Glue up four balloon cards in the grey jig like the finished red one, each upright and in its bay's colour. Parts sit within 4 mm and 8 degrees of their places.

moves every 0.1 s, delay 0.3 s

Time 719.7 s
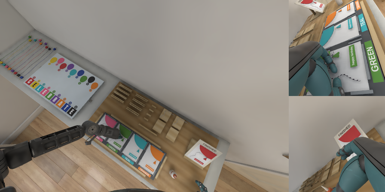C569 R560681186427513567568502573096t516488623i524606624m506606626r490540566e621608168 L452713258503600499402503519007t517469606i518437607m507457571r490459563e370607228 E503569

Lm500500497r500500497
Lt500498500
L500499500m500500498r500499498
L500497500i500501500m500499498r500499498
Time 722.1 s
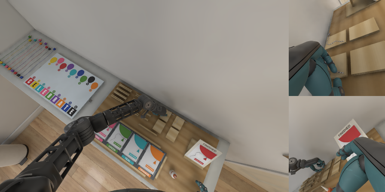C569 R560681186427513568568502573096t516488623i524606624m506606626r490540566e621608168 L532709295503600498402503518005t518467607i518438608m506457574r490460566e437628260 E503569

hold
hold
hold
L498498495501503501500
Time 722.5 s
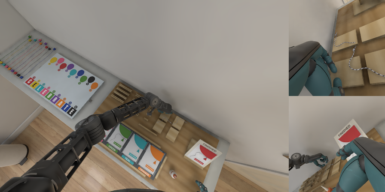C569 R560681186427513567568502573096t516488623i524606624m506606626r490540566e621608168 L537709298503600499402503518005t518467607i518438608m506457574r490460566e444627261 E503569

L496496488503506502500e489498503
L493497479506510503500
L491500474508513503500
L491502475506512503500
L494502482504508502500
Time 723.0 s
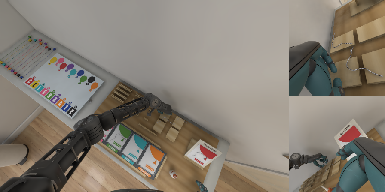C569 R560681186427513567568502573096t516488623i524606624m506606626r490540566e621608168 L536708296501600500402501522005t518467607i518438608m506457574r490460566e441627261 E503569

L497500491502504501500
hold
L500500500
hold
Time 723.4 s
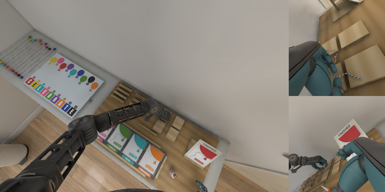C569 R560681186427513567568502573096t516488623i524606624m506606626r490540566e621608168 L533708287498600509407495536005t518467607i518438608m506457574r490460566e436628261 E503569

L501501500500500500500
L505505502503500500500
L509509503506500500500
L508510501505500500500
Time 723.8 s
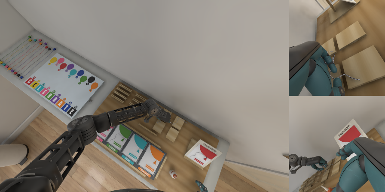C569 R560681186427513567568502573096t516488623i524606624m506606626r490540566e621608168 L533708286498599510407495538005t518467607i518438608m506457574r490460566e435628261 E503569

L503508500
hold
hold
L499501500
